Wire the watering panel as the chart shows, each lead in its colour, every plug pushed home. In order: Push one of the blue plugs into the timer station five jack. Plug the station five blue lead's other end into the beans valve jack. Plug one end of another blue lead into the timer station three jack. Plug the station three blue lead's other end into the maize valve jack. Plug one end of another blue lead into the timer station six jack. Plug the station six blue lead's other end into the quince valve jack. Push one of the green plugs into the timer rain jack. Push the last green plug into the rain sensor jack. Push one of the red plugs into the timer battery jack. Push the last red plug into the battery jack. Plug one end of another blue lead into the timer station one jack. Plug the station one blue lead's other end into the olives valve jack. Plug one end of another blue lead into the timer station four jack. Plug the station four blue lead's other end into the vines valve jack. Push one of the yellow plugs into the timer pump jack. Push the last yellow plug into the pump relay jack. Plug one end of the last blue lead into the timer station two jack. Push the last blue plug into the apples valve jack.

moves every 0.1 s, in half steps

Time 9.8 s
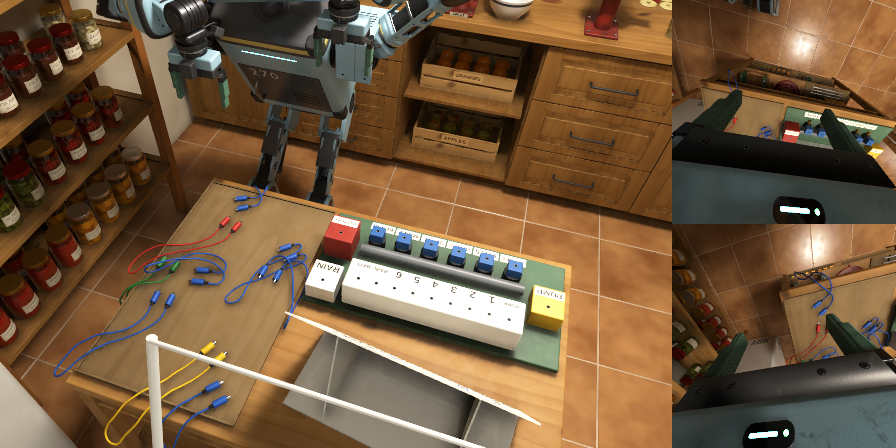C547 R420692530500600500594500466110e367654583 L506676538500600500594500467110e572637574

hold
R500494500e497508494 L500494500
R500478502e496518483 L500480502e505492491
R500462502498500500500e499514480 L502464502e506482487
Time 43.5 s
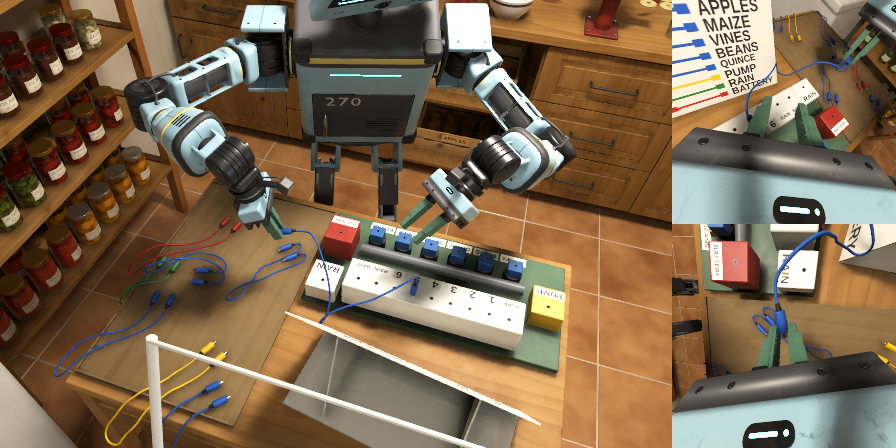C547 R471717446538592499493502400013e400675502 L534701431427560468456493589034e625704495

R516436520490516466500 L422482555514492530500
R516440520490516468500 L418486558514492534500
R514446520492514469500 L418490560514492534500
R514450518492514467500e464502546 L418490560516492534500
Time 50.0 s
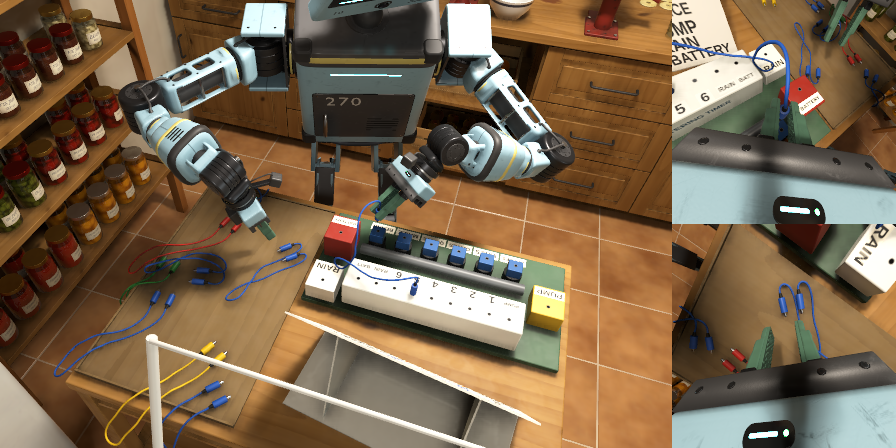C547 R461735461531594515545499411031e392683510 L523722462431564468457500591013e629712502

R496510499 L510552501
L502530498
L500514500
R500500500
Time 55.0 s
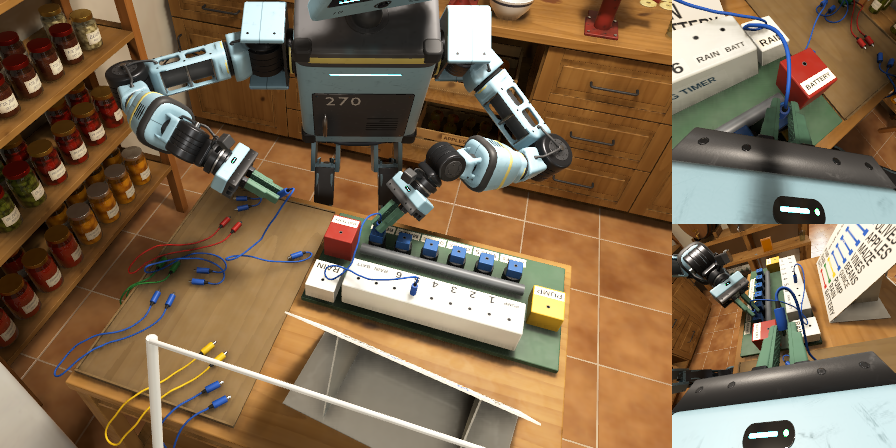C547 R471701456585543470467499406013e379684534 L524735466430563466458501591013e632720510

R517508492
R507504495
hold
hold
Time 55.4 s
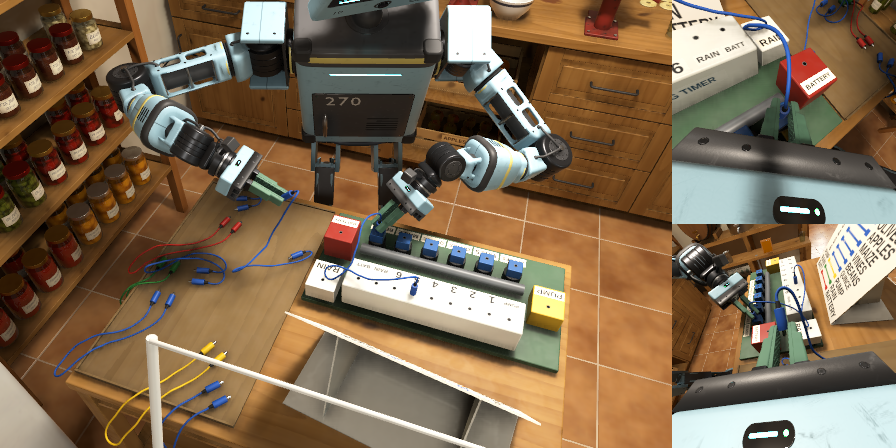C547 R473702455585542469467499406013e379684532 L524735466430563467458501591013e632720510

hold
hold
hold
L502510500
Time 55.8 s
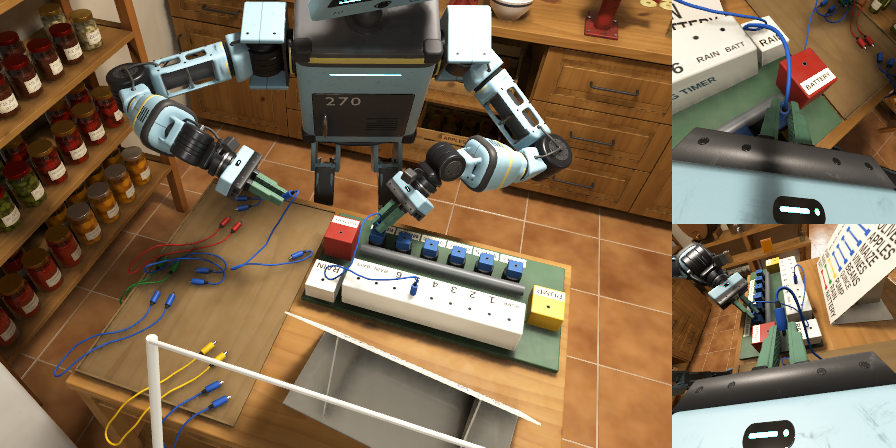C547 R473702455585542469467499406013e379684532 L524735466430563467458501591013e632720510

L502506500504500497510
L502504500
L500498500
hold
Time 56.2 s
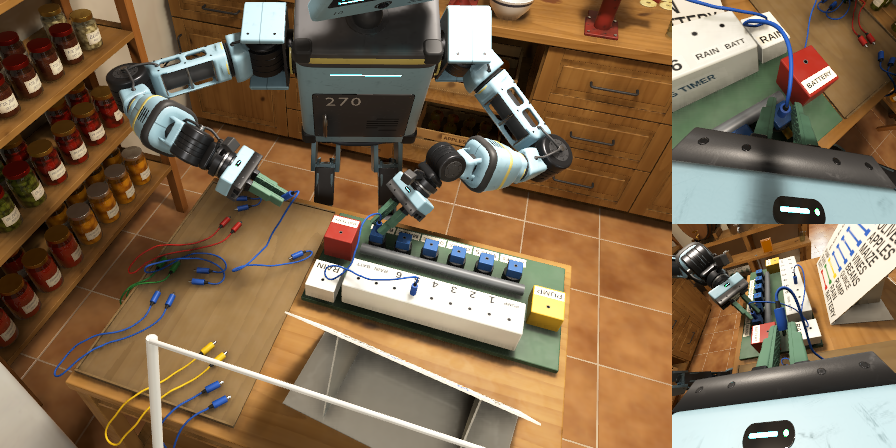C547 R473702455585542470467499406013e380684532 L524735466431564468458500591023e632720510

L500498502
L507490505
L517478508
L527456513
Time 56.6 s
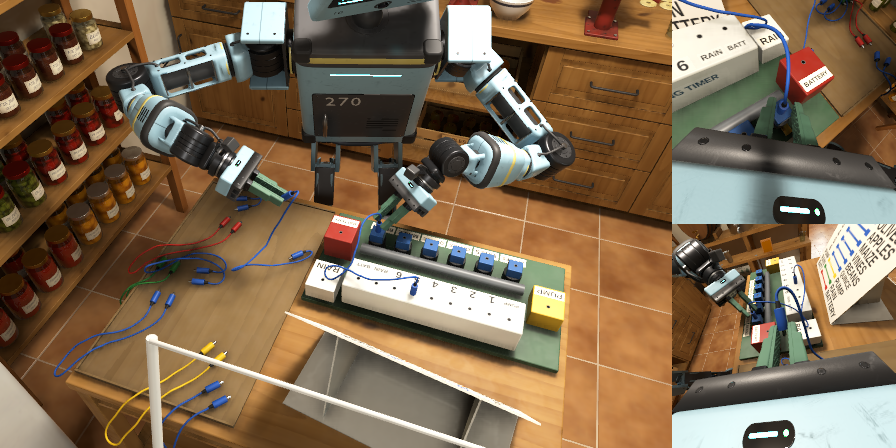C547 R473702455585542470467499406013e379684532 L527732467431564468458500591023e634718510

L530436516e529460498
L515418512e512454481
L496406503500500500511e489456462
L478404497500500502500e470458450
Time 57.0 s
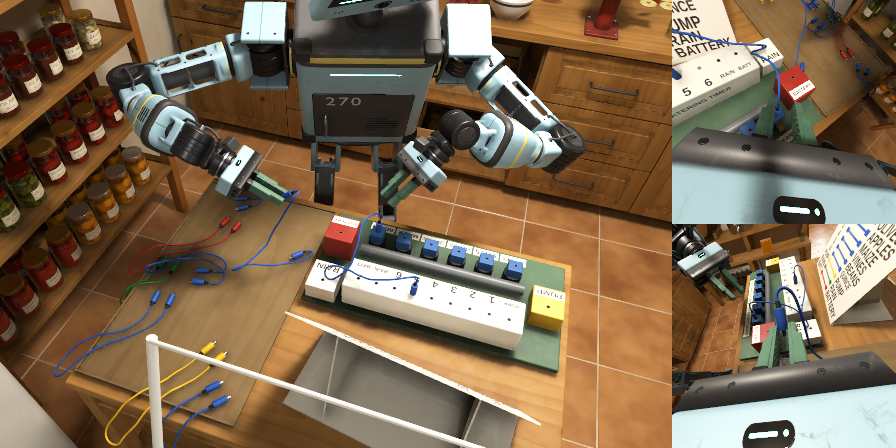C547 R473702455585542469467499406013e379684532 L529713469431564467457500590029e636709506

L468410496501500504500
L457428492506498513500
L447456491510496519500
L439482488513494528500
